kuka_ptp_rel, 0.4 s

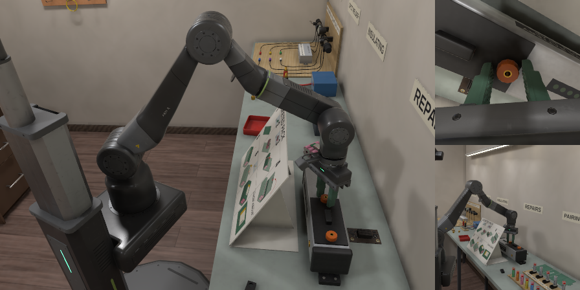R joints 64 47 70 0 62 152, 253 -553 117, 0 0 -100, 59 81 0, 34. Torso joints 443. Base. Camera -488 -692 787, 70 45 -56, 51 -86 -6

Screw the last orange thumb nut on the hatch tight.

PTP_REL {A1 -0.03, A2 0.02, A3 -0.03, A4 0.02, A5 0.08, A6 -43.22}
